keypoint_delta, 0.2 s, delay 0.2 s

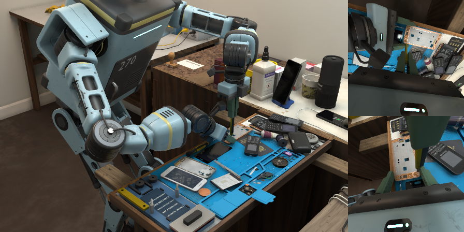R 177 754 1255, 55 64 54, 70 1 -72, 67. L 197 649 1232, 2 100 2, 72 -2 70, 6. Base. Camera 1535, 0 47 88, 100 0 0

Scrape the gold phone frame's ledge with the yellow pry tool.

R501501500506501494493501508 L507507507491501493499499501
